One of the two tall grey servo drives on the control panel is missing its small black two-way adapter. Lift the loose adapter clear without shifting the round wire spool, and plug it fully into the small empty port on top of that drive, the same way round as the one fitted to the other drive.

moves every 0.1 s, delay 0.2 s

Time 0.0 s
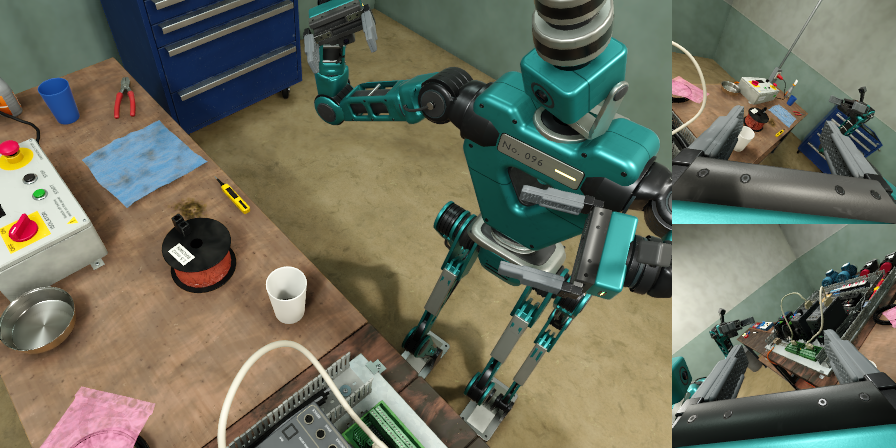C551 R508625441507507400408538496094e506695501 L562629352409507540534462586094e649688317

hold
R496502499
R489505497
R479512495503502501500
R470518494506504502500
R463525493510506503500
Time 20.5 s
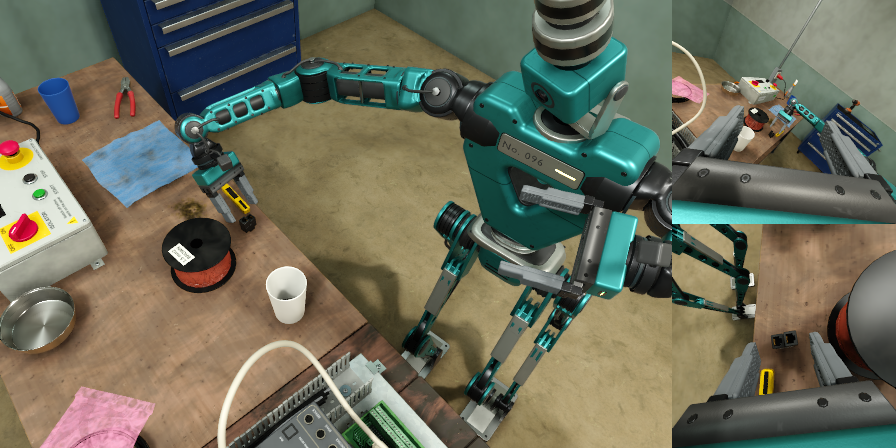C551 R453728443542584467438500421061e494676496 L562629352409507540534462586094e649688317

R506516496
R506519495
R505517496
R504512497
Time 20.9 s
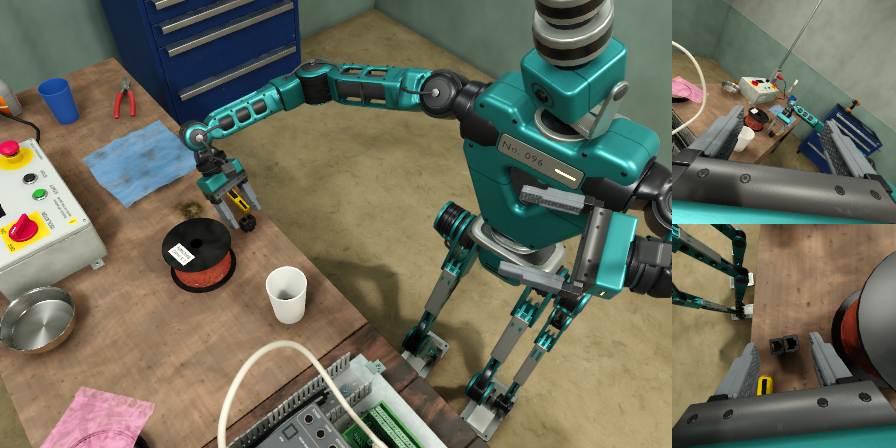C551 R455733442542585467438500421061e495677496 L562629352409507540534462586094e649688317

R502506499
hold
hold
R500500500500500500460
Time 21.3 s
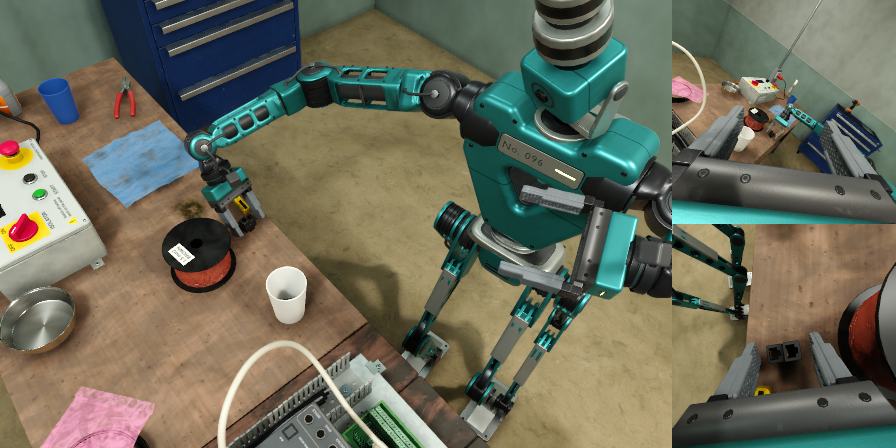C551 R456738441542585467438500421061e495678496 L562629352409507540535462586094e649688317

R500500500500500500460
R500500500500500500460
R500500500500500500460
R500500500500500500460
R500500500500500500460
R500500500500500500490
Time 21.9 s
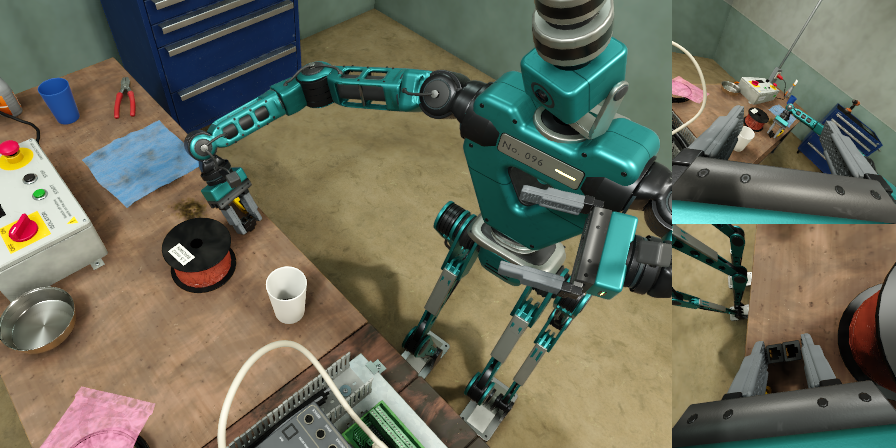C551 R456738441542585467438500421038e495678496 L562629352409507540534462586094e649688317

R500499500500500500490
R500499500500500500490
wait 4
R500493500
R501484498
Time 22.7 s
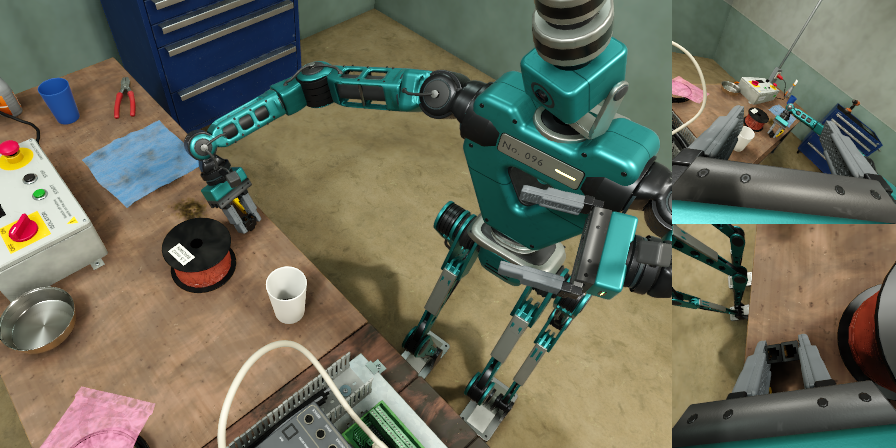C551 R456737441542585467438500421035e495678496 L562629352409507540534462586094e649688317

R506475490500501500500
R513469482500502500500
R518467473500507500500
R522469466500512500500
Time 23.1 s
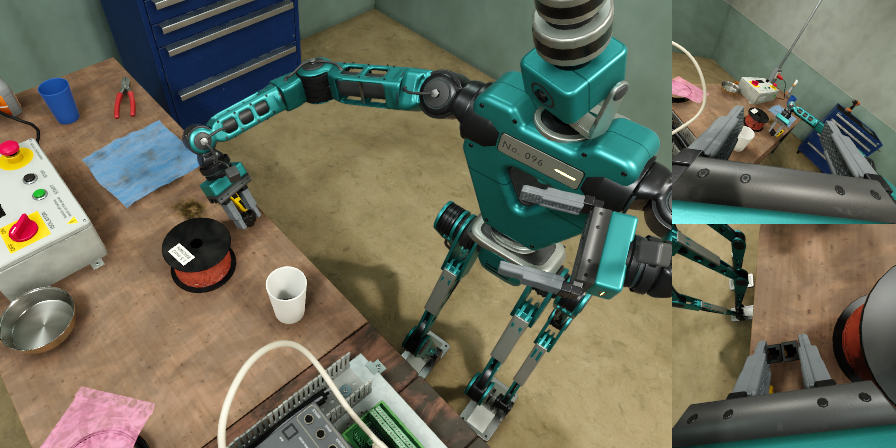C551 R457731439542585467438500422035e495676497 L562629352409507540534462586094e649688317

R523472464500515500500
R521474465500517500500
R521475464499518499500
R521477464499518499500
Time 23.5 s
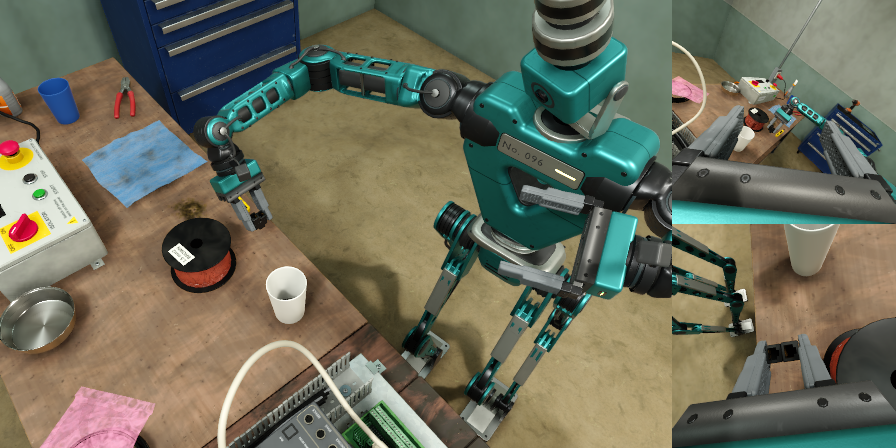C551 R466717425535585461426500432035e496670501 L562629352409507540535462586094e649688317

R521478463500518500500
R520478463500519500500
R520478463499519499500
R520479463499519499500
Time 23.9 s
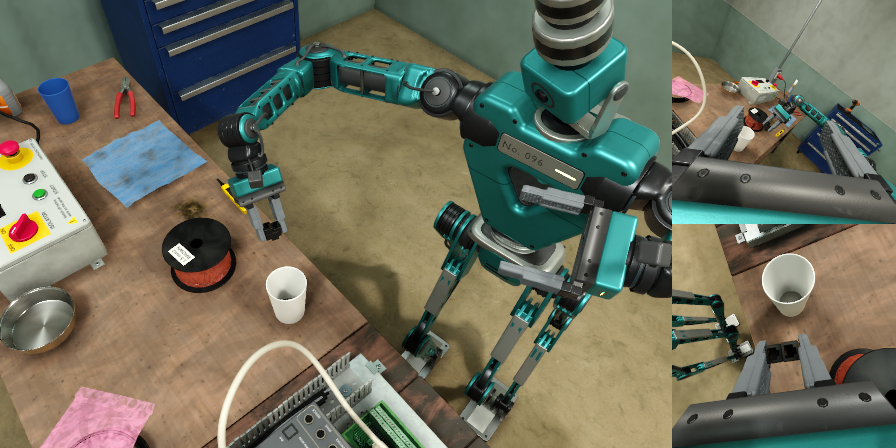C551 R476707409524585453411500455035e496670500 L562629352409507540534462586094e649688317

R520480462500518500500
R520480462500518500500
R519480462500519500500
R519481462500519500500
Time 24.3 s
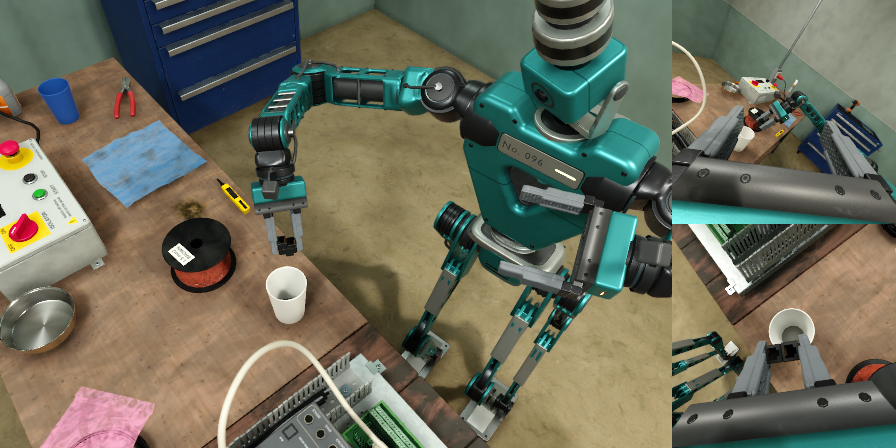C551 R485697392509585448402500482035e491675489 L562629352409507540534462586094e649688317

R519481462500518499500
R518481462500518499500
R517482461500519500500
R517482461499519500500
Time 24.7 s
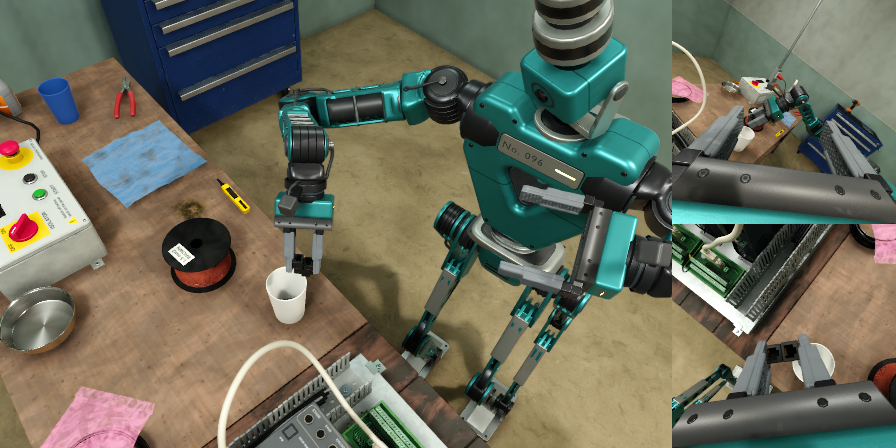C551 R493688375495585447400500510035e487678467 L562629352409507540534462586094e649688317

R516482461499518500500
R515483460500518500500
R514484459500518500500e513471452
R512484459500518500500e515463458
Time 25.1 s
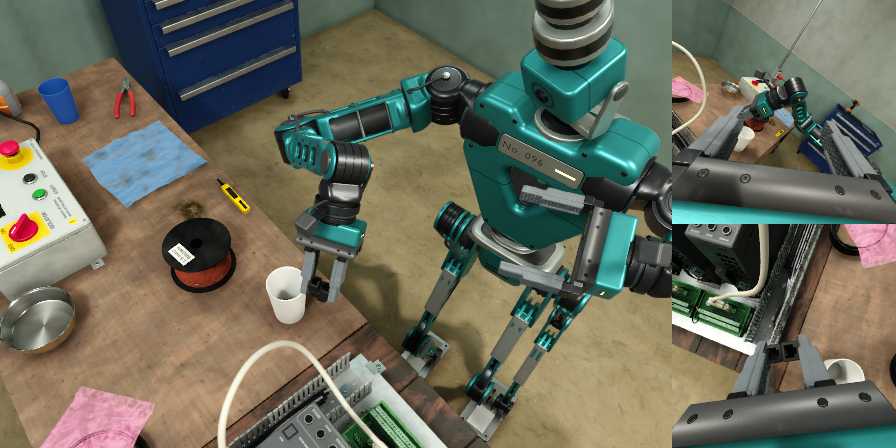C551 R501679355479585452409500541035e490672435 L562629352409507540534462586094e649688317

R509484458499519500500e520465458
R506485457499518500500e527471458
R500488454500515500500
R494491453500512500500
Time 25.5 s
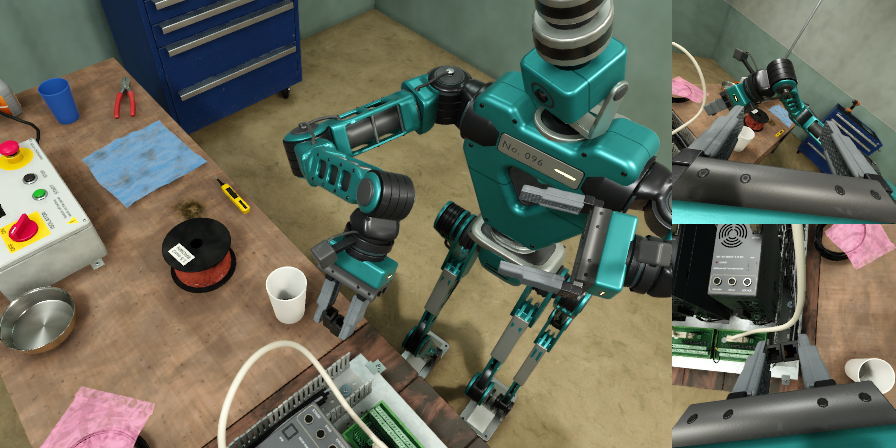C551 R506673338467585459422500563035e496660420 L562629352409507540534462586094e649688317

R484497458499508500500
R476503465
R476506476499501500500
R482507485
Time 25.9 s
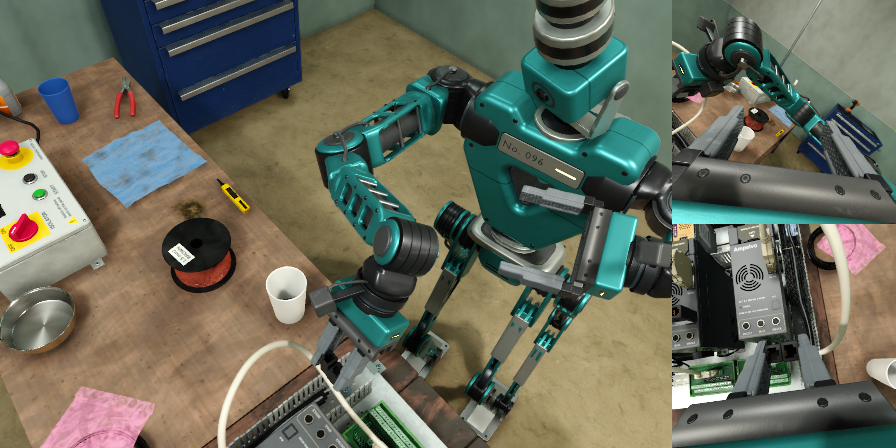C551 R502669317459585467436499577035e514649402 L562629352409507540534462586094e649688317

R490505492
R496502498
hold
hold
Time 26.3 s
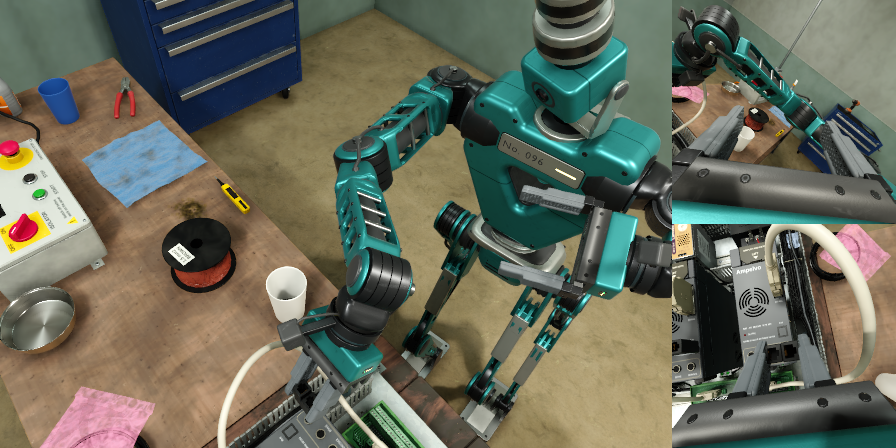C551 R496671311459585466436500577035e517649399 L562629352409507540534462586094e649688317

R495503496
R491506493
R488509490
R486511489499499500500
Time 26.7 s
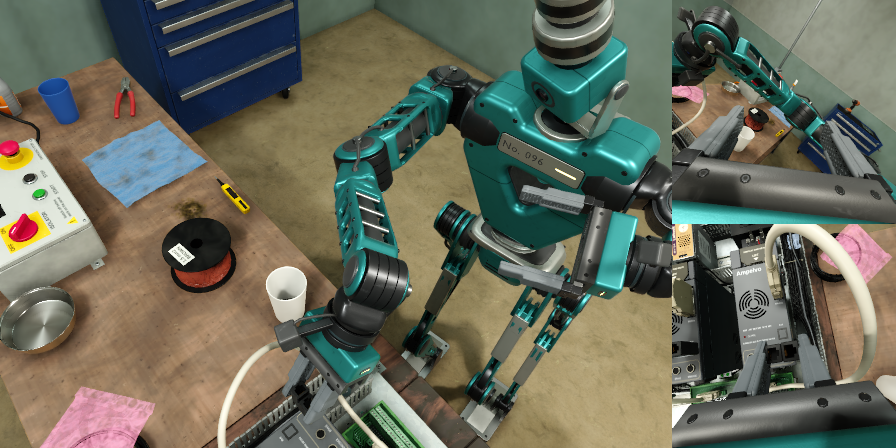C551 R495672311459585466436500577035e518649399 L562629352409507540534462586094e649688317

R490512493
R495512497
R498510499
R500508500
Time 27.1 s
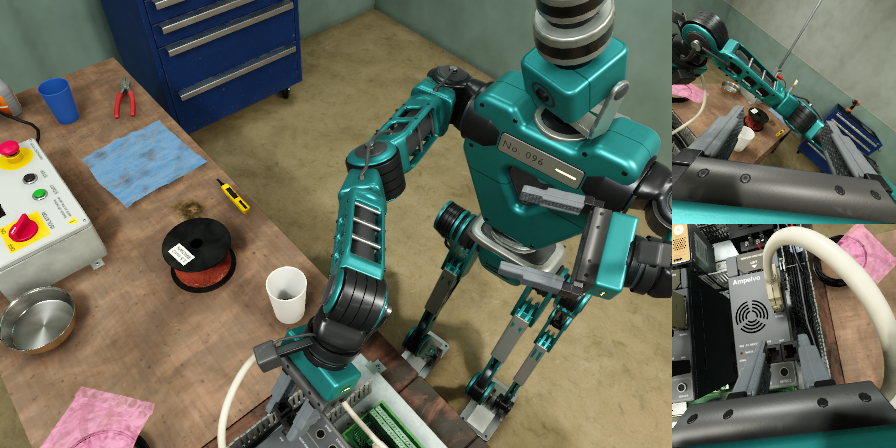C551 R490677307460585465436501577035e522649396 L562629352409507540534462586094e649688317

R500508500
R499508501
R500511501
R499514501
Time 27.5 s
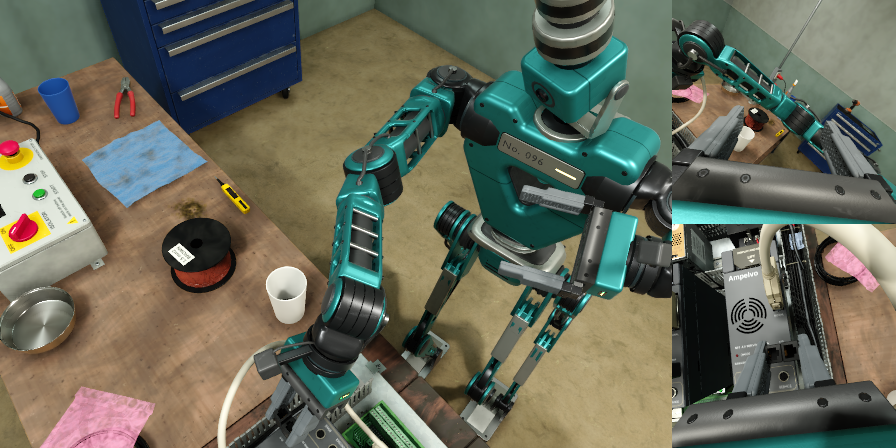C551 R489680306460584465436501576035e521651396 L562629352409507540535462586094e649688317

R499518501
R499520501
R499521501503501498500
hold
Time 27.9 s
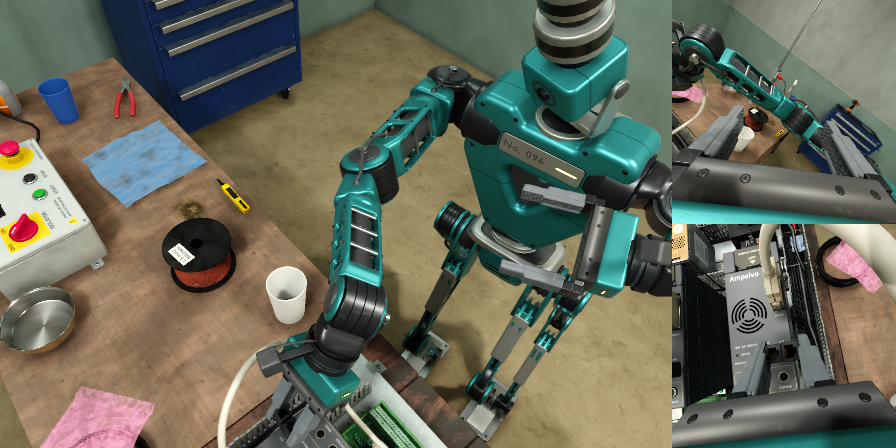C551 R489680306459583463435502576035e519652397 L562629353409507540535462586094e649688317

hold
R499514501
R499508501
R500503501
R500499501
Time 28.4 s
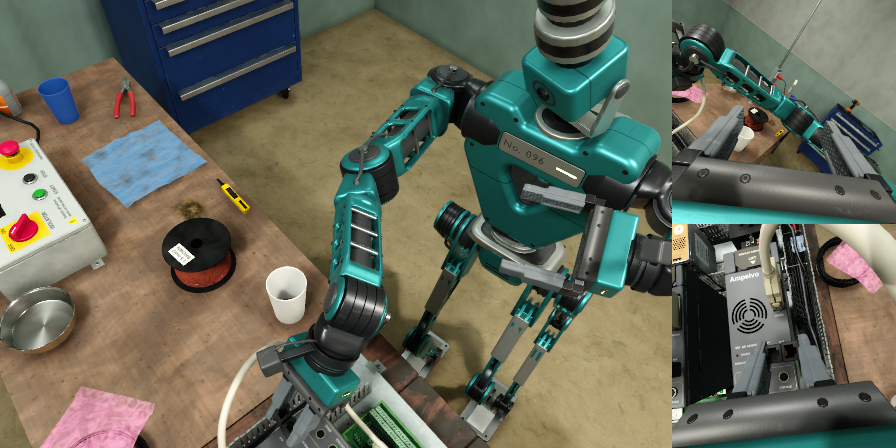C551 R489680306459583463435502576035e520652397 L562629353409507540535462586094e649688317

hold
R500499501
hold
hold
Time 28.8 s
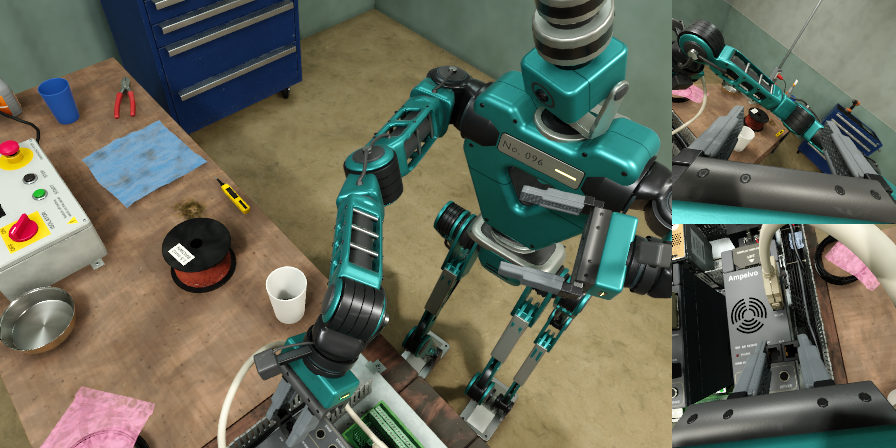C551 R489680306460585465436501577035e521651396 L562629352409507540534462586094e649688317

R500498501
hold
hold
R500499501
R500500501500500500516
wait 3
R501500500
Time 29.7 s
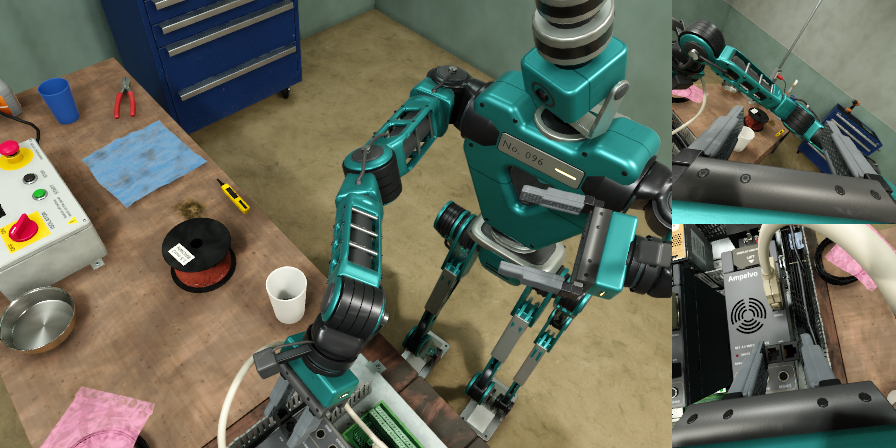C551 R489680307460585465436501577050e521651397 L562629352409507540535462586094e649688317

R502494501
R505486503
R510478505
R514473506
